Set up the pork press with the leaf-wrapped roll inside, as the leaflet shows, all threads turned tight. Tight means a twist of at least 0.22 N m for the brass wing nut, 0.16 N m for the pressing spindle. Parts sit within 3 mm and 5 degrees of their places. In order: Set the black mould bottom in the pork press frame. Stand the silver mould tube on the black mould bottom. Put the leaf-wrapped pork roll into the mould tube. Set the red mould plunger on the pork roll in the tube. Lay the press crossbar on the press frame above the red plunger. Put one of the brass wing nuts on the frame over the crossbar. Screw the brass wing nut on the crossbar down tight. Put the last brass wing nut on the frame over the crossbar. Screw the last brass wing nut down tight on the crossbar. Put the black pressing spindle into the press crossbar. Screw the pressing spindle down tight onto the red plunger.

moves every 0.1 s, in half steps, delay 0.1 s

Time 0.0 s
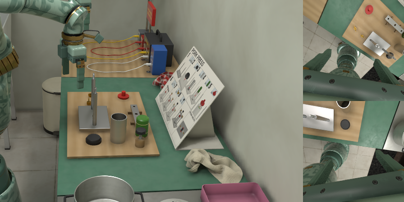C526 R445644570501600500551500414110e394569522 L436631673499600500551501414110e377588713

hold
B500497497
B501490490
R500500498 B501480480
L503500494 B501470470
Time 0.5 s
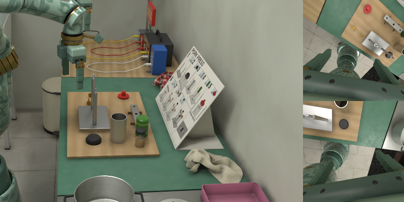C526 R445644566501600500550499413110e394569520 L438631670500600500549500413110e379588711

B501462462
B501455456
B501450451
B501447448
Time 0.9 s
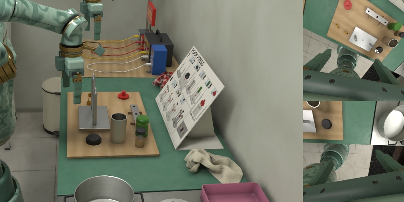C526 R448644544501600500541500409110e391569502 L451632647499600500541500409110e397588694

B501447447
L498498498 B501449449
B501452453
B501458459
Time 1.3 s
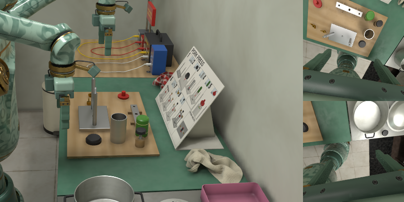C526 R447645505500600500525500403110e385569477 L467631606499600501525501403110e420588665

B501466466
B501475475
B501484485
hold
